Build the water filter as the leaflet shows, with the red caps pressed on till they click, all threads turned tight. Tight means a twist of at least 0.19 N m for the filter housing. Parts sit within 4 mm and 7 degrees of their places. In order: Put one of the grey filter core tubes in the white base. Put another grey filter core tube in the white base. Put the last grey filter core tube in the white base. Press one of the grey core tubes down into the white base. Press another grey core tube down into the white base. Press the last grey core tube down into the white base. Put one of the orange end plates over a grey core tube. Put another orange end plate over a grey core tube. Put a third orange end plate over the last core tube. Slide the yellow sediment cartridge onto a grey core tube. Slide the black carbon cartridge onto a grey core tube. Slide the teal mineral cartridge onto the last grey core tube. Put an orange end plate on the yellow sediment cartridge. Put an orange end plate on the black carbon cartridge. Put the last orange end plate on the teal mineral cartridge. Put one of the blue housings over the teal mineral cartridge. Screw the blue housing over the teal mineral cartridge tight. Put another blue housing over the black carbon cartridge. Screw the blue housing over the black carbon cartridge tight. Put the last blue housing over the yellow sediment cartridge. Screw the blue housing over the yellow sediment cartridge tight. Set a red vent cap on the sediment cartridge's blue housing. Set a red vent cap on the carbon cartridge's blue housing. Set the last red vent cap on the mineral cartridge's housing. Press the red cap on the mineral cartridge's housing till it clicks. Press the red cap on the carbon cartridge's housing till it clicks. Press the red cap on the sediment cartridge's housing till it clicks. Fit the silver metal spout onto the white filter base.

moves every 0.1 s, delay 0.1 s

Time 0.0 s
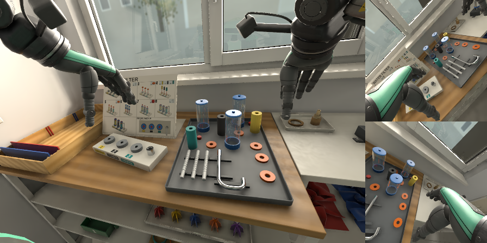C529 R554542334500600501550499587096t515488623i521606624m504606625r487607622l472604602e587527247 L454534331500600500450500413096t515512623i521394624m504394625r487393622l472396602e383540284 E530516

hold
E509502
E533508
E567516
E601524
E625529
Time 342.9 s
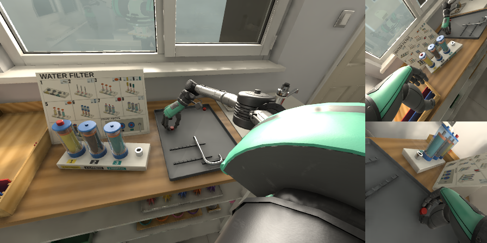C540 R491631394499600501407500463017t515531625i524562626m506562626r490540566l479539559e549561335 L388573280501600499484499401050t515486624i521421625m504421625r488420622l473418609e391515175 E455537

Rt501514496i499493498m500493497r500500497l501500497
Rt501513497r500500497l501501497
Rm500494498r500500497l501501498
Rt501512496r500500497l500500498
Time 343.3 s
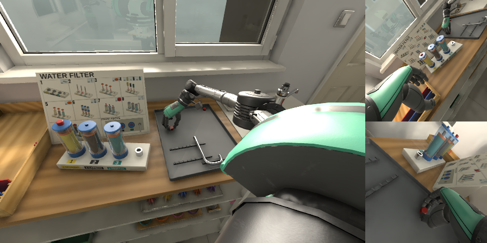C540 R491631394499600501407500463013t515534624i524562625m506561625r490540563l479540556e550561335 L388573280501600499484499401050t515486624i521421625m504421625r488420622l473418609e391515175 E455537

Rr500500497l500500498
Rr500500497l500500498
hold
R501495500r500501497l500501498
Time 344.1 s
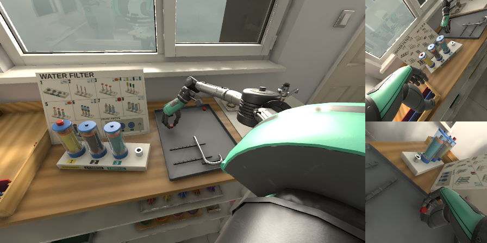C540 R490626393499600502407500464012t515534624i524562625m506561625r490541557l478541552e552559335 L388573280501600499484499401050t515486624i521421625m504421625r488420622l473418609e391515175 E455537

R473461482499503500500
R468459479499504500500r500502499
R465460478499504500500
R464462477500504500500
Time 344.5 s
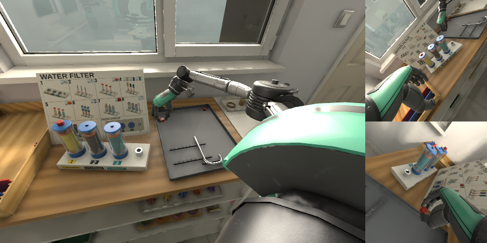C540 R479610385500600501405500469012t515534624i524562625m506561625r490543556l478542551e557553335 L388573280501600499484499401050t515486624i521421625m504421625r488420622l473418609e391515175 E455537

R463463476500504501500
R463465475500504501500e493489504
R461467475499504500500
R459469474499504500500
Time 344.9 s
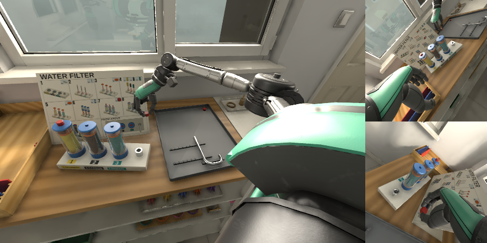C540 R464595376499600501403499474012t515534624i524562625m506561625r490543556l478542551e556550336 L388573280501600499484499401050t515486624i521421625m504421625r488420622l473418609e391515175 E455537

R458473473500504500500
R456477472500504500500
R455481471500504501500
R454485470500504501500
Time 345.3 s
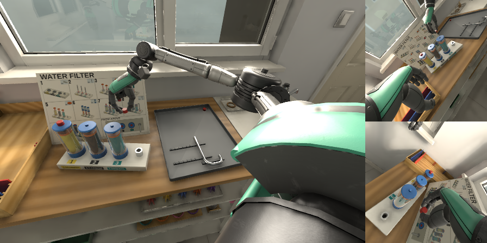C540 R446585364500600501402500480012t515534624i524562625m506561625r490543556l478542551e547547338 L388573280501600499484499401050t515486624i521421625m504421625r488420622l473418609e391515175 E455537

R453489470500504500500e467494502
R455494471500503500500
R459500474500503500500
R469506480500503501500
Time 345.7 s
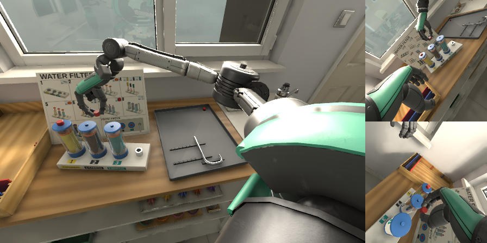C540 R428581352499600501401499485012t515534624i524562625m506561625r490543556l478542551e534546339 L388573280501600499484499401050t515486624i521421625m504421625r488420622l473418609e391515175 E455537

R483512488
R495513495
hold
R501502500
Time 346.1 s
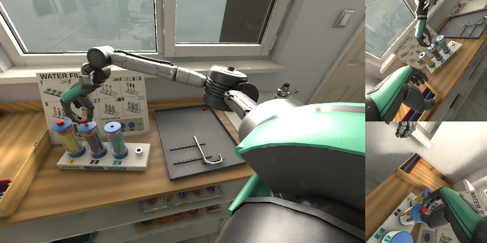C540 R421585348499600501401499487012t515534624i524562625m506561625r490543556l478542551e527547338 L388573280501600499484499401050t515486624i521421625m504421625r488420622l473418609e391515175 E455537

hold
hold
R500502500501500499500
R500505500
R500507500
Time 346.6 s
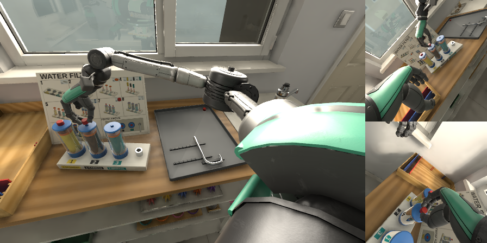C540 R421586348499600501401499487012t515534624i524562625m506561625r490543556l478542551e527548338 L388573280501600499484499401050t515486624i521421625m504421625r488420622l473418609e391515175 E455537

R501508500
hold
hold
R500501500
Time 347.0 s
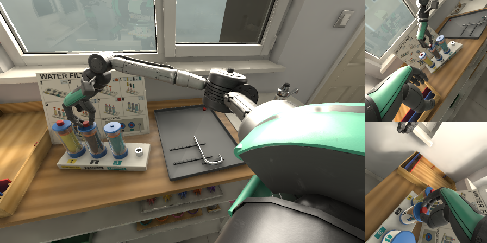C540 R421588348499600501401500487012t515534624i524562625m506561625r490543556l478542551e527549338 L388573280501600499484499401050t515486624i521421625m504421625r488420622l473418609e391515175 E455537

hold
Rt500509498i499494498m500497499
Rt500503499i500498499m500499499
R500500500t500499500i500501500m500501500
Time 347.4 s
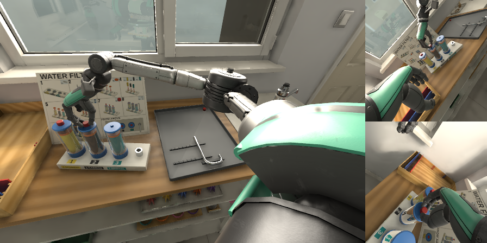C540 R421588348499600502401500487013t515534624i524561625m506561625r490543556l478542551e527549338 L388573280501600499484499401050t515486624i521421625m504421625r488420622l473418609e391515175 E455537

Ri500502500m500501500
Rt500499500i500502500m500502500
Rt500498500i500503500m500503500
Rt500496500i500504500m500504500
Rt500495500
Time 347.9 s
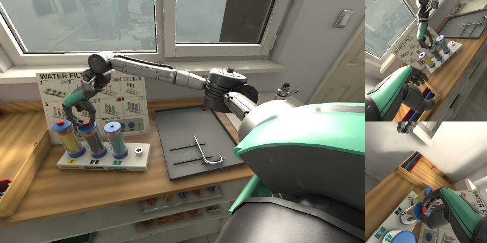C540 R421588348500600501401500487018t515531624i524565625m506564625r490543556l478542551e527549338 L388573280501600499484499401050t515486624i521421625m504421625r488420622l473418609e391515175 E455537

Rt500497500
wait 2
R500499500
hold
R500498500r500499501l500499501
R500496500t500499500r500499502l500500503
R500488501500502500500m500501500r500498506l501498505
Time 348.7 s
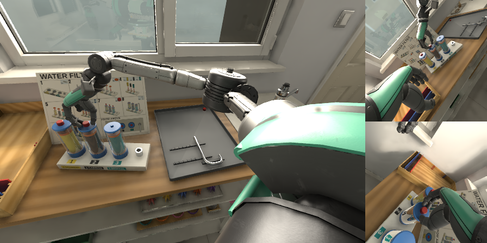C540 R421588348500600501401500487024t515528624i524567625m506566625r490543556l478541551e527549338 L388573280501600499484499401050t515486624i521421625m504421625r488420622l473418609e391515175 E455537

R502480502500504500500r500499504l500499503
R509474509500509500500r500497504l501498504
R517474517500515500500r500498504e518486503
R524479525501519501500l501499503e524487503
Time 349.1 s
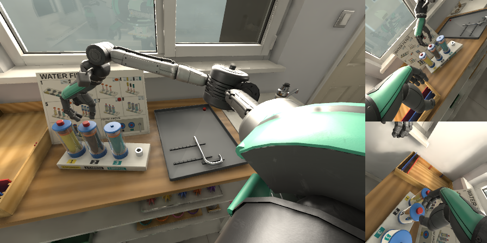C540 R422581349500600502400500493025t515527624i524567625m506567625r490541561l478540556e528546339 L388573280501600499484499401050t515486624i521421625m504421625r488420622l473418609e391515175 E455537

R529487530501519501500e528491502
R531494532501519500500r500501501
R532499533501520500500r500501501
R532501532501520500500r500501501
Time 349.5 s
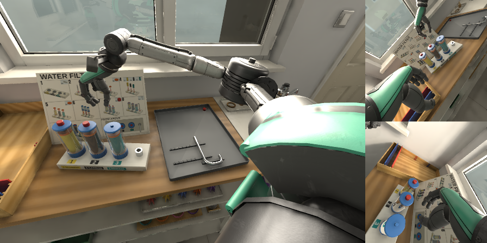C540 R433575361499600503402498520026t515527624i524567625m506567625r490539565l479539559e539542339 L388573280501600499484499401050t515486624i521421625m504421625r488420622l473418609e391515175 E455537

R532502532501520501500l500500501
R531504532501520501500r500500501
R532505532501519501500
R532506532501519500500
